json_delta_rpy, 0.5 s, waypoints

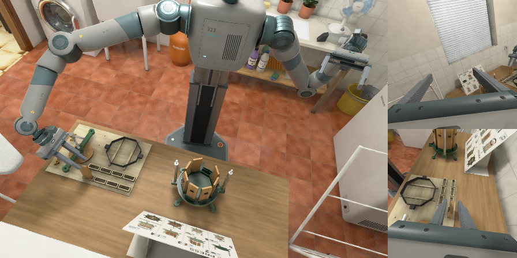R 558 -556 168, 13 64 -76, 98 -20 0, 34. L 321 431 606, 87 -48 -7, -49 -86 -16, 128. Base. Camera 1039 -125 1148, -60 4 -80, -7 99 11

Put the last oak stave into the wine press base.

{"right": {"position": {"x": 0.6, "y": 0.1, "z": -37.1}, "rotation": {"roll": -0.7, "pitch": -0.1, "yaw": 0.4}}, "left": {"position": {"x": 0.5, "y": -0.2, "z": -0.1}, "rotation": {"roll": 0.0, "pitch": -0.1, "yaw": 0.0}}}
